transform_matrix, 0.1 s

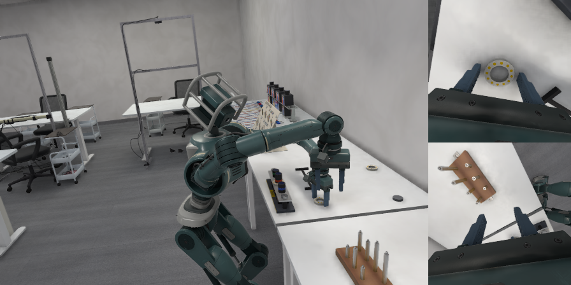R 499 -315 268, 1 1 -100, -100 3 -1, 55. L 476 43 15, -1 0 -100, -58 81 0, 72. Base. Camera 460 -1242 747, -32 89 -32, 95 30 -11
right matrix: -0.025 -1.000 0.011 0.499 -1.000 0.025 0.013 -0.315 -0.013 -0.010 -1.000 0.268; gripper: 0.055
left matrix: -0.812 -0.584 -0.006 0.476 -0.584 0.812 0.002 0.043 0.004 0.005 -1.000 0.015; gripper: 0.072
base: 0.000 0.000 0.000

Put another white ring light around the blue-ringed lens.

left matrix: -0.812 -0.584 -0.006 0.476 -0.584 0.812 0.002 0.043 0.004 0.005 -1.000 0.016; gripper: 0.032
